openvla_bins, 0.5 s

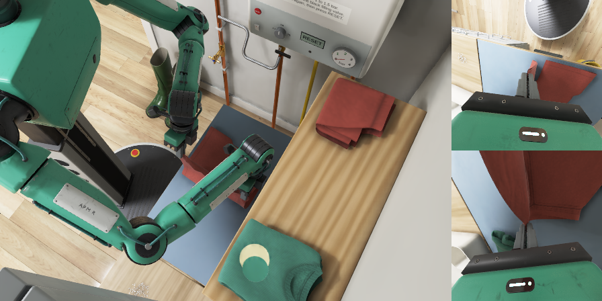R 60 137 1199, -12 65 75, 50 -61 61, 3. L -140 7 1204, -12 64 76, 51 -62 60, 2. Base. Camera 2142, -6 -40 -91

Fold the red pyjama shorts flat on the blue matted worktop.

143 106 141 102 115 136 1 156 89 154 103 113 137 1 128 128 128
